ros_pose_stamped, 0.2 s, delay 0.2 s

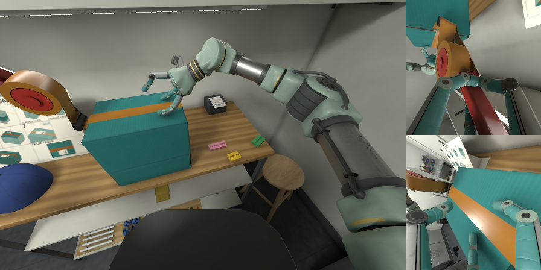R 548 159 1105, -9 83 -56, 6 -55 -83, 82, tips 0 -50 146, 43 23 147, -43 24 147. L 437 521 1216, 77 -58 -27, 44 79 -43, 13, tips 0 12 141, 7 7 136, -12 -17 145. Base. Head 0 45. Camera 105 3 1374, 71 0 -71, 0 -100 0
right_pose: {position: {x: 0.5476, y: 0.1592, z: 1.1051}, orientation: {x: -0.881, y: -0.045, z: 0.024, w: 0.470}}
right_gripper: {position: 0.0825}
right_thumb: {thumb_x: 0.0000, thumb_y: -0.0497, thumb_z: 0.1462}
right_index: {index_x: 0.0433, index_y: 0.0234, index_z: 0.1466}
right_middle: {middle_x: -0.0427, middle_y: 0.0235, middle_z: 0.1466}
left_pose: {position: {x: 0.4372, y: 0.5210, z: 1.2158}, orientation: {x: 0.071, y: 0.793, z: -0.316, w: 0.515}}
left_gripper: {position: 0.0130}
left_thumb: {thumb_x: 0.0000, thumb_y: 0.0123, thumb_z: 0.1415}
left_index: {index_x: 0.0073, index_y: 0.0071, index_z: 0.1363}
left_middle: {middle_x: -0.0117, middle_y: -0.0174, middle_z: 0.1454}
base: {forward: 0.0000, left: 0.0000, turn_left: 0.000}
head: {pan: 0.001, tilt: 0.782}

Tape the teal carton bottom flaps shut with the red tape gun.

right_pose: {position: {x: 0.5476, y: 0.1600, z: 1.0982}, orientation: {x: -0.882, y: -0.044, z: 0.026, w: 0.468}}
right_gripper: {position: 0.0875}
right_index: {index_x: 0.0423, index_y: 0.0324, index_z: 0.1467}
right_middle: {middle_x: -0.0415, middle_y: 0.0323, middle_z: 0.1468}
left_pose: {position: {x: 0.4336, y: 0.5318, z: 1.1947}, orientation: {x: 0.042, y: 0.783, z: -0.338, w: 0.521}}
left_gripper: {position: 0.0163}
left_thumb: {thumb_x: 0.0000, thumb_y: -0.0088, thumb_z: 0.1277}
left_index: {index_x: -0.0157, index_y: 0.0051, index_z: 0.1223}
left_middle: {middle_x: 0.0153, middle_y: 0.0166, middle_z: 0.1134}
head: {pan: 0.002, tilt: 0.781}
